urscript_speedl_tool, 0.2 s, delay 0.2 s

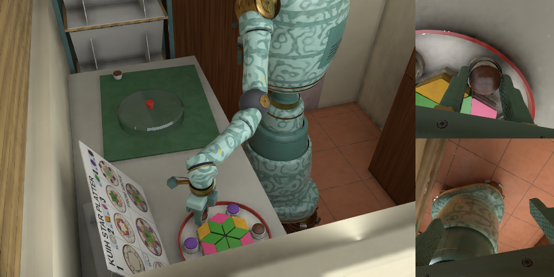R 185 1041 1729, -1 100 -1, 56 1 83, 110. L -18 1004 761, 0 100 0, 38 0 93, 39. Base. Camera 1034, 0 67 74, 100 0 0

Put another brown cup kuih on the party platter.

speedl(in_tool([0.000, 0.000, 0.000, 0.00, 0.00, 0.00]), a=5) # right
rq_move(0) # right
speedl(in_tool([0.000, 0.000, 0.000, 0.00, 0.00, 0.00]), a=5) # left
rq_move(130) # left
set_base([0.000, 0.000, 0.00])
